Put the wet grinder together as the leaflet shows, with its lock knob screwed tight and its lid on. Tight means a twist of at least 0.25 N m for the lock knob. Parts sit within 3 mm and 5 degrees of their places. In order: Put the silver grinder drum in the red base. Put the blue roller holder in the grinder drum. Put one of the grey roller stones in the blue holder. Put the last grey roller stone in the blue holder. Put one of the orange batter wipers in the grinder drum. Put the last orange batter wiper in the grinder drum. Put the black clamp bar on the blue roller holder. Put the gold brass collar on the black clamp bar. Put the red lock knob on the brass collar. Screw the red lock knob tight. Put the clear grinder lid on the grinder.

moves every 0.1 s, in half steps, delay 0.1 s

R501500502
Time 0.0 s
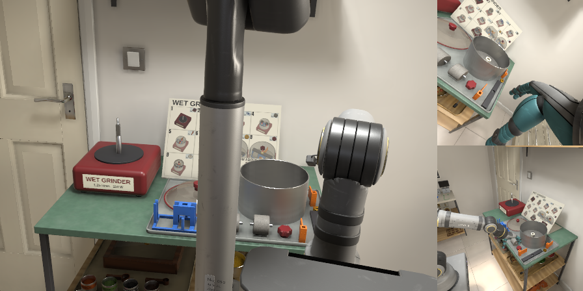C522 R577629488500600500524500597081t513490603i520589604m505590605e550561390

hold
Ri501500500
Rm501500500
Ri502500500m502500500
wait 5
R502494499
R502482499e500482500
R502464499e500464500
R501446502e500448500
R501432502e499444498
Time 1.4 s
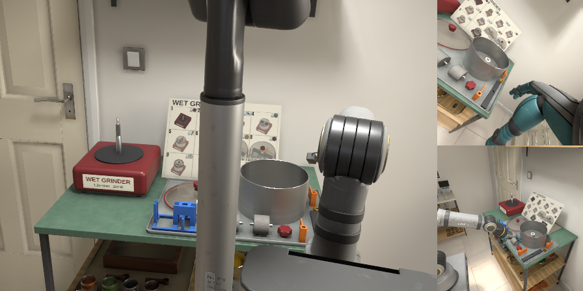C522 R577627488500600500524500597081t513490603i520589604m505590605e550559390

R501434502e499444498
R501438502e499444498
R500444500e500444500
R501446502e501444502
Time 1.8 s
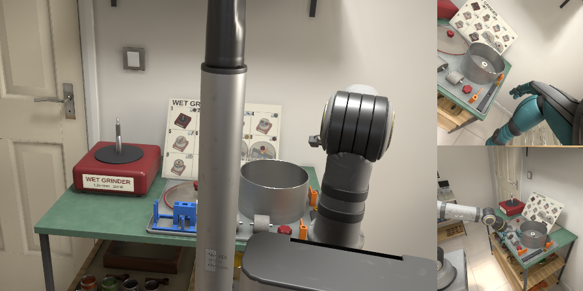C522 R577617488500600500524500597081t513490603i520589604m505590605e550550390

R500456500e502444503
Re502460503
hold
hold
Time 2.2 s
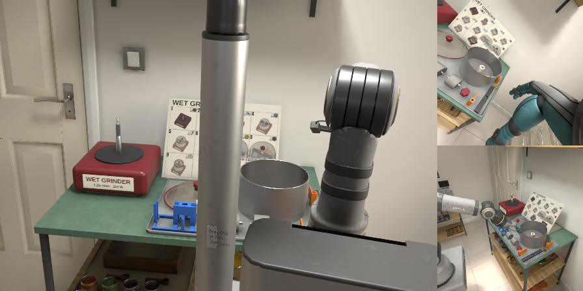C522 R577609488500600500524500597081t513490603i520589604m505590605e550542390

hold
hold
B501502500
B504507502
B509515504
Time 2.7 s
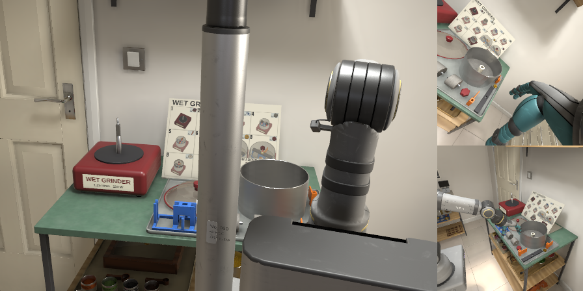C522 R577609488500600500524500597081t513490603i520589604m505590605e550541390

B514523505
R499500506 B518531507
B521537509
B525544510
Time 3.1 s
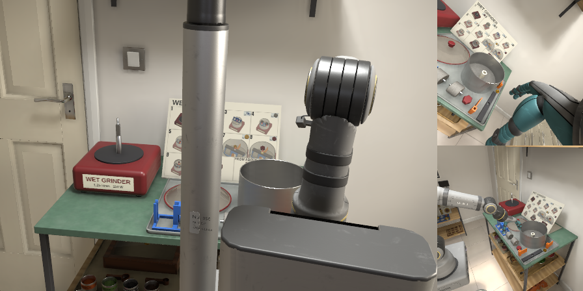C522 R568609496500600500523500597081t513490603i520589604m505590605e542541398

B528550511
B531554513
B533558514
B535561514
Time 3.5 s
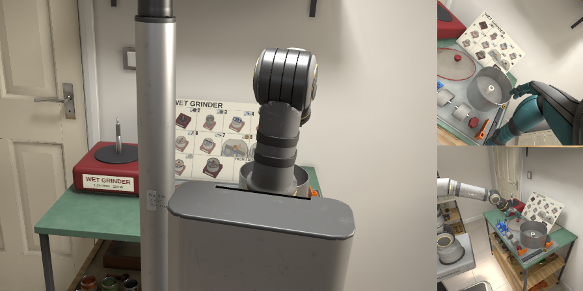C522 R547609512500600500520500598081t513490603i520589604m505590605e525541414

B536562514
B536562515
B535562515
B534561514
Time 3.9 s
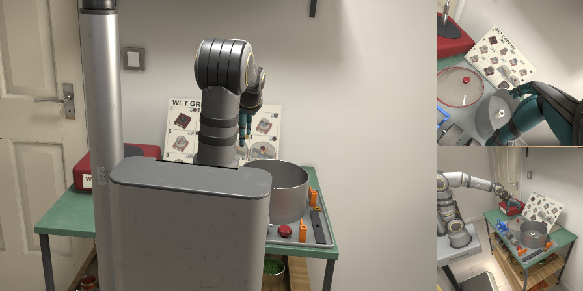C522 R519609533500600500515500599081t513490603i520589604m505590605e501541433

B533558513
B531554513
B528549512
B525543510
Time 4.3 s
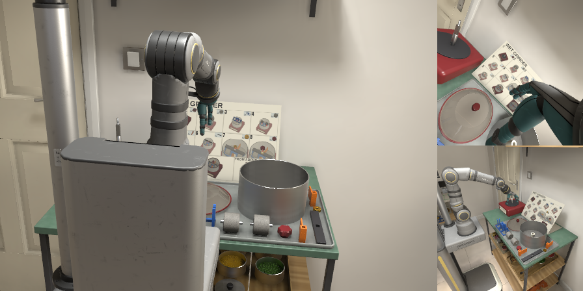C522 R492609552500600500511500599081t513490603i520589604m505590605e478541451

B522537508
B518530507
B513522505
B508514503
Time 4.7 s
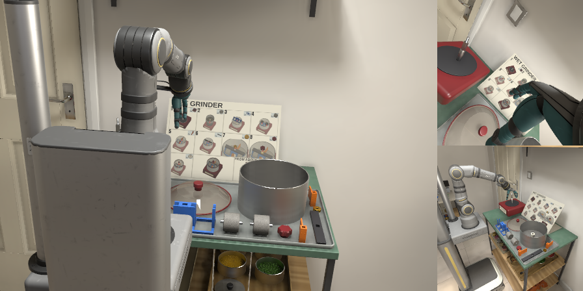C522 R474609563500600500509500600081t513490603i520589604m505590605e463541462

B504507502
hold
hold
hold
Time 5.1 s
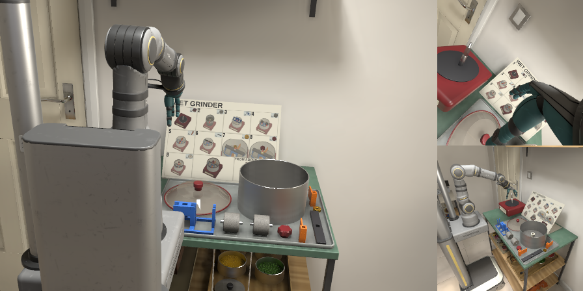C522 R470609566500600500508500600081t513490603i520589604m505590605e459541465

hold
R509482499500502500500t500502501i500495501m500498500
R520466498498508501500t500507501i500490501m500492500
R544462494498518501500t500512501i500486501m500488500
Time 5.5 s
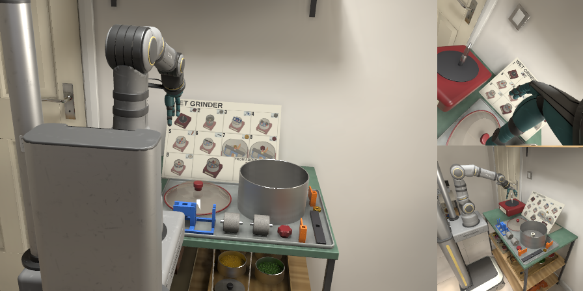C522 R470608565500600500509500600081t513490604i520586605m505588605e459541465

R565474489496526501500t500512501i500488500m500488500
R583496486494536502500i500489500m500488500
R592514485492542503500t500505499i500489500m500488500
R595526486493548505500t500503498i500496500m500488500
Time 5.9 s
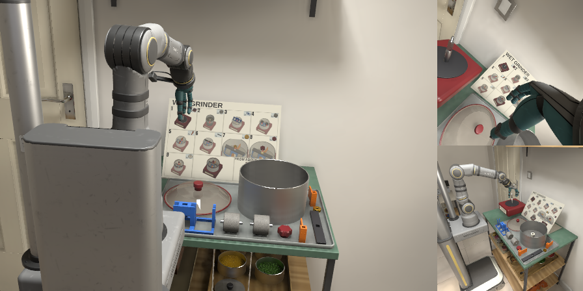C522 R482605563499600497526503597053t513504605i520568606m505571605e460541464

R592532485493548505500t500507499i500495500m500495500
R587532486493548505500t500510500m500496500
R583530486493548505500t500504500i500495499m500497499
R581528487493550505500t501514498i499491498m500491498
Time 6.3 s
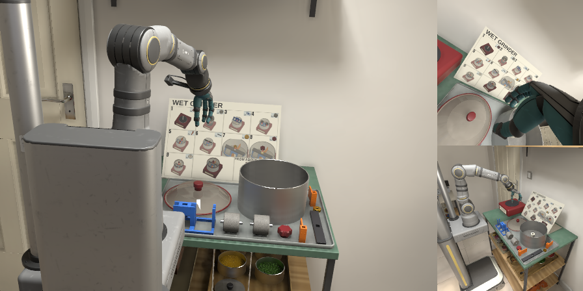C522 R494609561495600495547507588040t513512605i520564606m505564605e460541467

R579528487495550506500t500503500i501500500m500499500
R579528487495550506500t500509499i500498500m500497500
R576528486495548506500t499497501i500504501m500504501
R574526488495548506500
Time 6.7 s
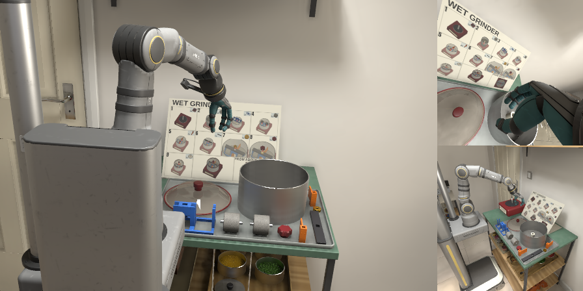C522 R506614559490599494569512572028t513519604i520560605m505560605e462541473

R573526486496548505500i500503500
R571526487497548507500t500498500
R571526487497548507500
R571526487498550508500
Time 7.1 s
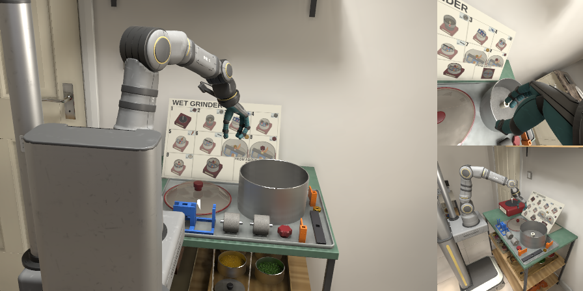C522 R518618556484599495585516551035t512516605i520563605m505563605e464543479

R571526487498550508500
R573526486500550507500
R573526486500548507500
R575526485500548507500
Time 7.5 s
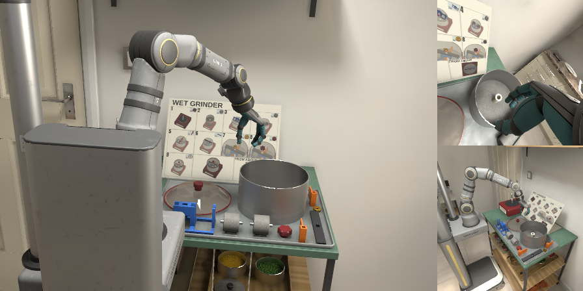C522 R529622554479598499594521526035t512515605i520563605m505563605e468545486

R573526486500548507500
R575528485500548507500
R575528485502548506500
R579528484502548506500
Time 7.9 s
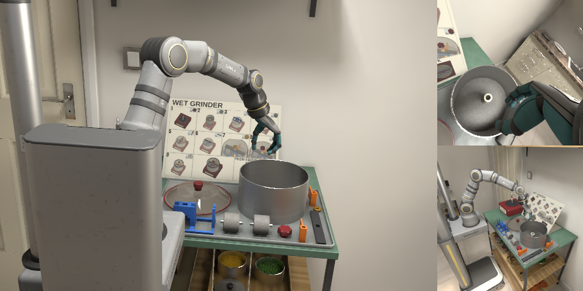C522 R540626552475597505597525501035t512515605i520563605m505563605e472549494

R579530484503548508500
R582532482505548507500
R585532482505548507500
R591534481505548507500
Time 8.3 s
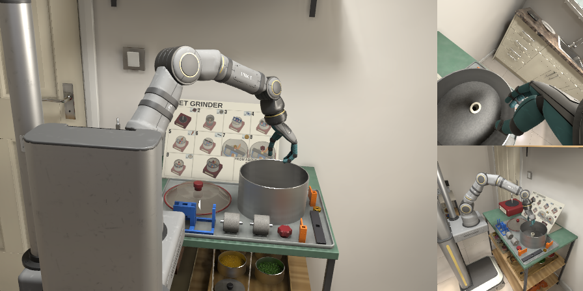C522 R553631550474595514593529476035t512515605i520563605m505563605e479556501

R591534481505546507500
R587538481505540504500
R576540484504534502500
R555542488504524502500
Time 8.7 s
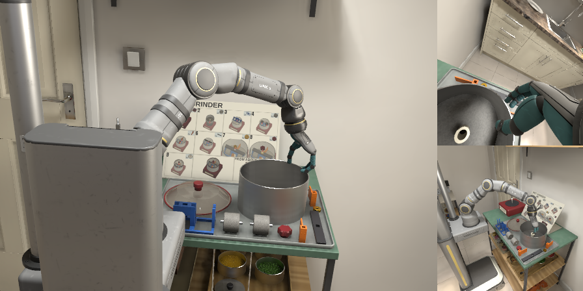C522 R567636547475594522583533455035t512515605i520563605m505563605e489565505

R534540493
R517530496
hold
R502506499500502500500
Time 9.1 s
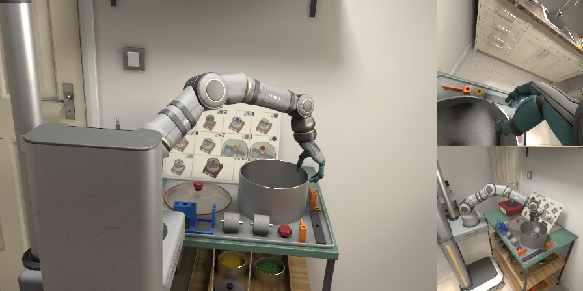C522 R573642546476594525579534449035t512515605i520563605m505563605e495572507

hold
hold
hold
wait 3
R498512504
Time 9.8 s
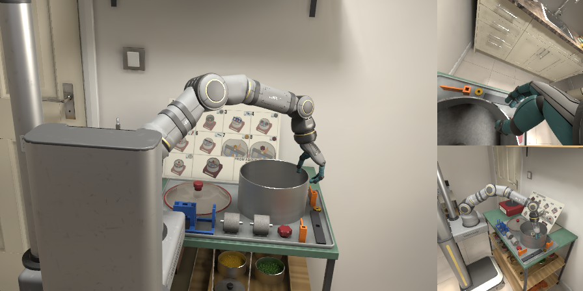C522 R573643546476594526578534448035t512515605i520563605m505563605e496573507

R496526505
R496544505
R497554502
R497562499
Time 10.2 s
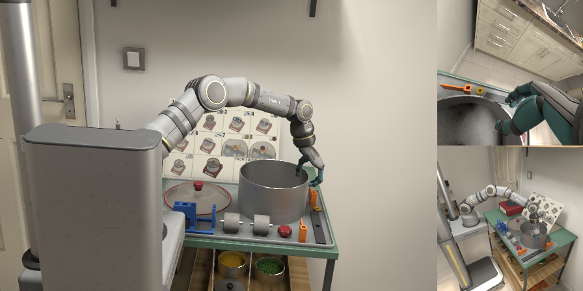C522 R573647546476594526578534448035t512515605i520563605m505563605e496574507

R498564501
R498560501
R500550500
R500538500
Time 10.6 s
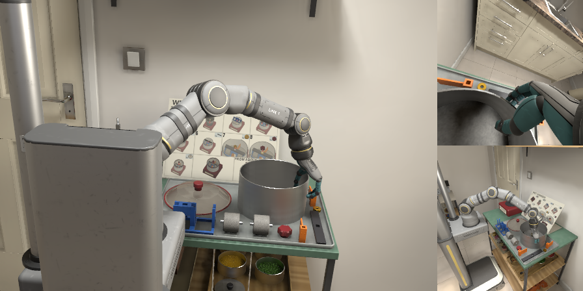C522 R572657546476594526578534448035t512515605i520563605m505563605e497577509

R500526500
R500516500
hold
hold
